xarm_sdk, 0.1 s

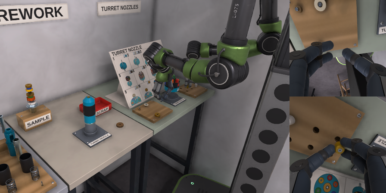R 314 -262 58, 0 0 -100, -28 96 0, 8, tips 0 -12 145, 12 13 147, -12 12 147. L 348 35 92, 0 0 -100, -48 -88 0, 15, tips 0 16 145, 12 -16 146, -12 -16 147. Base. Camera -11 961 602, 39 -80 -46, -88 -47 6
right.set_servo_cartesian([314.0, -261.9, 58.4, -180.0, 0.1, -163.8])
right.set_gripper_position(52)
right.move_thumb(0.0, -12.3, 145.4)
right.move_index(11.5, 12.9, 146.6)
right.move_middle(-11.5, 12.1, 147.0)
left.set_servo_cartesian([348.5, 35.0, 92.4, 180.0, 0.2, -28.5])
left.set_gripper_position(102)
left.move_thumb(0.0, 16.5, 145.0)
left.move_index(11.5, -15.8, 146.5)
left.move_middle(-11.5, -15.7, 146.6)
base.move(0.0, 0.0, 0.0)

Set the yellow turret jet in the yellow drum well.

right.set_servo_cartesian([321.2, -239.8, 102.8, -180.0, 0.1, -163.7])
right.set_gripper_position(0)
right.move_thumb(0.0, -7.9, 143.3)
right.move_index(11.5, 9.2, 145.5)
right.move_middle(-11.5, 7.6, 145.6)
left.set_servo_cartesian([348.4, 34.9, 92.5, 180.0, 0.2, -28.5])
left.set_gripper_position(103)
left.move_thumb(0.0, 16.6, 145.0)
left.move_index(11.5, -15.5, 146.6)
left.move_middle(-11.5, -15.2, 146.6)
base.move(-0.1, 0.1, 0.0)
